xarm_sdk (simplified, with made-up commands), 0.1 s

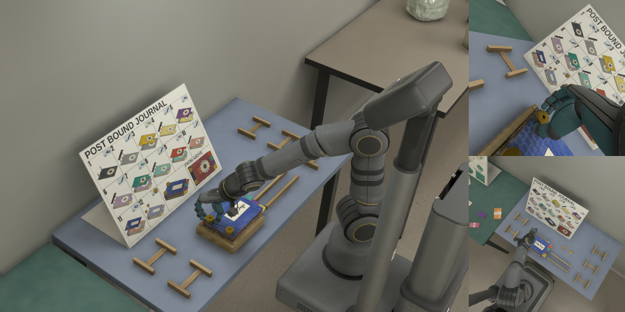R 411 167 62, -1 0 -100, 98 19 -1, 28, tips 12 19 104, 18 60 105, 3 60 106. Base. Camera -305 1083 1264, 44 -63 -64, -80 -60 4
arm.set_servo_cartesian([411.3, 166.7, 62.2, -179.6, 0.1, 100.8])
arm.set_gripper_position(297)
arm.move_thumb(12.2, 19.0, 104.4)
arm.move_index(18.2, 59.7, 105.1)
arm.move_middle(3.2, 59.9, 105.6)
base.move(0.0, 0.0, 0.0)

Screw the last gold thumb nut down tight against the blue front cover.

arm.set_servo_cartesian([411.3, 166.5, 61.9, -179.6, 0.1, 114.0])
arm.set_gripper_position(298)
arm.move_thumb(12.4, 18.8, 104.4)
arm.move_index(18.1, 59.5, 105.0)
arm.move_middle(3.2, 59.7, 105.5)
base.move(-0.1, -0.1, 0.0)
